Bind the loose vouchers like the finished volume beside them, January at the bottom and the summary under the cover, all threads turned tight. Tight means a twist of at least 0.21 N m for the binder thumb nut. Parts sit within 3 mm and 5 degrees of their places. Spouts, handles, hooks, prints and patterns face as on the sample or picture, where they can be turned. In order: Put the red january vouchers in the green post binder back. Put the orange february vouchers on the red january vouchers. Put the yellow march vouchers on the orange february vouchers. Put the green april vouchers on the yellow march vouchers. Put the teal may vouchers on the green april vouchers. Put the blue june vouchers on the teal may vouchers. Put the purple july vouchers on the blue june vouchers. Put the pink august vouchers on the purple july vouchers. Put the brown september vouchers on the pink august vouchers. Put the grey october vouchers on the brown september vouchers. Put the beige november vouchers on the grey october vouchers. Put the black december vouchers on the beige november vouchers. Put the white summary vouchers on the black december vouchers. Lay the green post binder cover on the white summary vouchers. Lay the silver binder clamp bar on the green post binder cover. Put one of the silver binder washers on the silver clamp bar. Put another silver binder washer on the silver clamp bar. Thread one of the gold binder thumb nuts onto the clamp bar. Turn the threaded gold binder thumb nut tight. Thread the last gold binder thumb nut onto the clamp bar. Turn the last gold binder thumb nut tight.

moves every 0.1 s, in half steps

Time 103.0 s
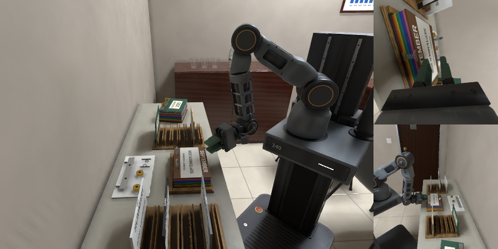C528 R517614425417525451471404500022e552516451

R440452449496484464500
R438456447496484464500
R441460445498486463500
R452464441499488462500
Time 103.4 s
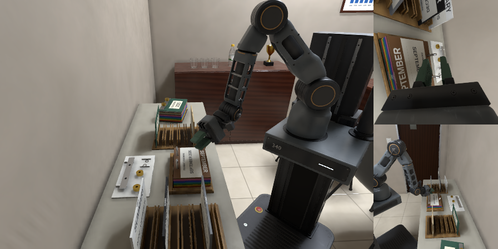C528 R504604414432544442447415497022e564501440

R463470437499490462500
R475474435501494460500
R485480432502498462500
R494484430505500462500
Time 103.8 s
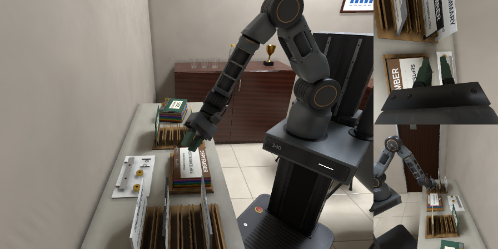C528 R498599400450561439426433494022e570497433

R505490428505502459500
R513492427507504461500
R520494427507504461500
R523496427508506462500
